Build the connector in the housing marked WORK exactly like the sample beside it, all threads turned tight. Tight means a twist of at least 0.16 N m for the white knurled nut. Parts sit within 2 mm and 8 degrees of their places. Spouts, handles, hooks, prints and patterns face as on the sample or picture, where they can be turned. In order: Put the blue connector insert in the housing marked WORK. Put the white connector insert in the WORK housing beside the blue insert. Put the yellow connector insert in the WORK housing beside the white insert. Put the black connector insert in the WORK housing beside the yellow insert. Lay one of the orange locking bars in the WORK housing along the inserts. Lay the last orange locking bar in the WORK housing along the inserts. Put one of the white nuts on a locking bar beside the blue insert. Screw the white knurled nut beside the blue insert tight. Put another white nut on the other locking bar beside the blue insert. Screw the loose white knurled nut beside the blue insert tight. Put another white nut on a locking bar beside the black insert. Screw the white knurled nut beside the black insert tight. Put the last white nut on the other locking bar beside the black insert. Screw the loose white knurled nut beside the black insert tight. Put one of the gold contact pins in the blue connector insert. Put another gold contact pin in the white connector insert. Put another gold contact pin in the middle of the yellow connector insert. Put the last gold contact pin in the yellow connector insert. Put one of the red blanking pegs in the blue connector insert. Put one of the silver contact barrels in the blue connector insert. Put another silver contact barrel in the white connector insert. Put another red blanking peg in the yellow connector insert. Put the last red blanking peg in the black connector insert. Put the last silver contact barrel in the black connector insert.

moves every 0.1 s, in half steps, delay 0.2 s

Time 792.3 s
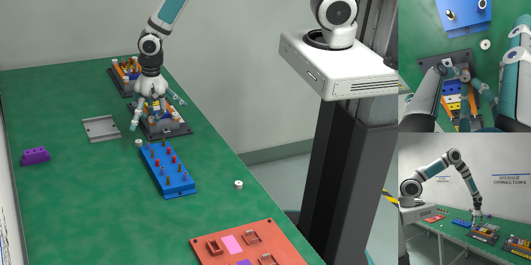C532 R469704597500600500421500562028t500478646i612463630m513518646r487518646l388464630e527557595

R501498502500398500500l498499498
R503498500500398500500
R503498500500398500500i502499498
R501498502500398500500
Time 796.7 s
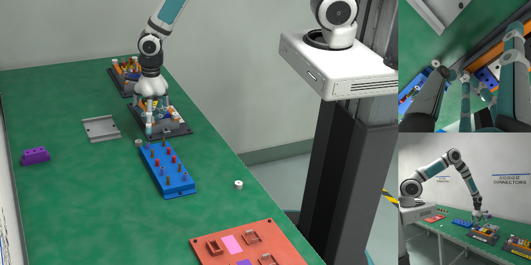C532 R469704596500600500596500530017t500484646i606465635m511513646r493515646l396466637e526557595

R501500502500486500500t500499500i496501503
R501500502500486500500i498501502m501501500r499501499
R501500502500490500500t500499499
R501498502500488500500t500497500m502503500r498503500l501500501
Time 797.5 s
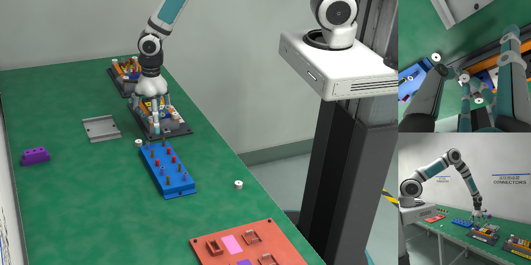C532 R469704597500600500583500556025t500479647i602467639m514516646r491518646l397466638e526557595

R502500499500402500500i508497493m499501501l492497493
R500500500500400500500i507498494m499501501r498499500l496499496
R501498502500398500500i507498494m499501500l496499496
R501498502500398500500i504499497r499500500l496499496
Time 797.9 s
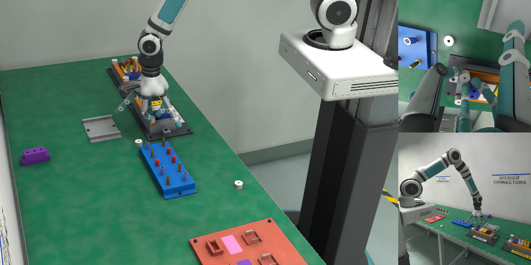C532 R469704596500600500526500597028t500477647i607465635m514517647r488518647l392465634e527557595

R501498502500400500500i503499497l498499498
R501498502500400500500
R503498500500400500500l498499498
R503498500500400500500
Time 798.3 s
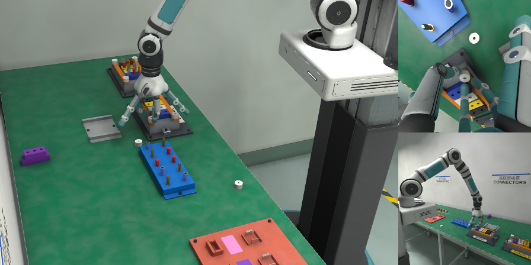C532 R469704597500600500451500587028t500477647i612464630m513518647r487518646l393465634e527557595

R501498502500400500500
R501500502500400500500
R501500502500398500500
R502498499500398500500
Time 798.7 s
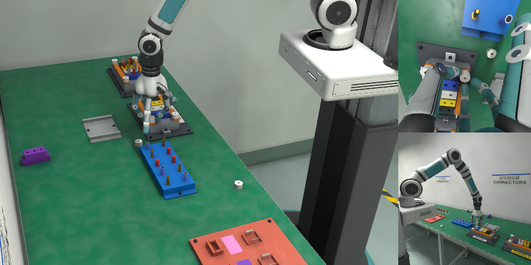C532 R469704597500600500404499529028t500477647i613463629m513518647r487518647l393465635e527557595

R502498499500400500500
R503500500500410500500
R501506502500428500500
R501506502500454500500
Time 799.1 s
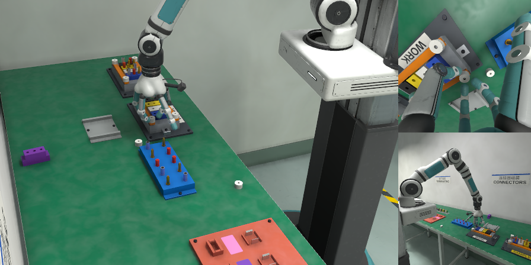C532 R469704596500600500411500455028t500477647i613463629m513518647r487518647l393465635e527557595

R501502502500480500500
hold
hold
R503498500500504500500t500502500m499498500r501498500l494498494
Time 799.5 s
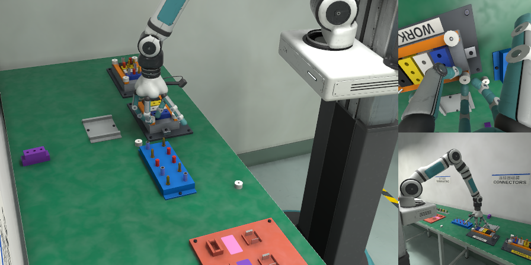C532 R469705597500600500428500431028t500477647i613463629m513518647r487518647l393465635e526558595

R503498500500508500500t500505500m497496500r503496500
R500498500500514500500t500505500
R500498500500522500500t500505500m497496500r503496500
R503498500500540500500t500505500m497496500r503496500
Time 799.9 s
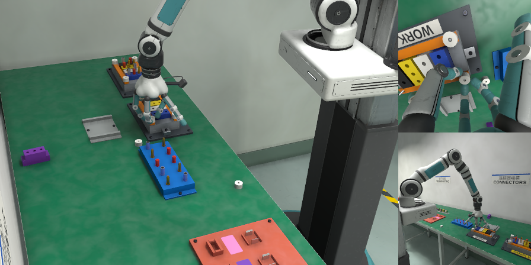C532 R469705597500600500425500434023t500480647i613463629m512516647r488516647l392465634e526558595

R503498500500560500500t500506497i499500501m496495497r503495497l496499496
R501498502500582500500t500517489i495501504m489487490r509486490l498500499
R501498502500596500500t500525481i494502505m484481483r513479483l502501501
R503498500500602500500t500523484i494502505m484484486r510480486l504501504
